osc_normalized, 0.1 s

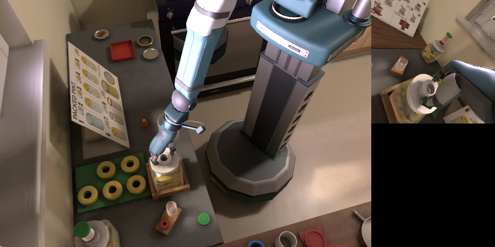R 638 19 955, 0 0 -100, 100 1 0, 32, tips 17 14 125, 13 77 126, 6 44 69. Base. Camera 869 432 1828, -36 -44 -82, -76 65 -2

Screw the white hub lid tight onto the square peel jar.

[0.000, 0.000, 0.000, 0.000, 0.000, 0.000, 0.28, -0.049, 0.006, 0.000, 0.053, -0.004, 0.000, 0.000, 0.000, 0.000, 0.000, 0.000, 0.000]
